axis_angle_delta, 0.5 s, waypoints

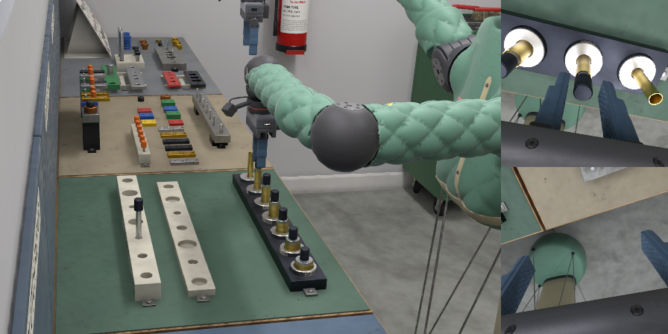R 623 -401 305, 0 0 -100, 0 -100 0, 110. L 640 -51 106, 0 0 -100, 9 -100 0, 31. Base. Camera 922 1613 737, -15 -92 -36, -99 14 5

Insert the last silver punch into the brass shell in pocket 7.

right position: 0.0 0.0 0.0; rotation: -0.99 0.07 0.07 0.1
left position: 0.8 0.8 4.3
base: 0.0 0.0 0.0
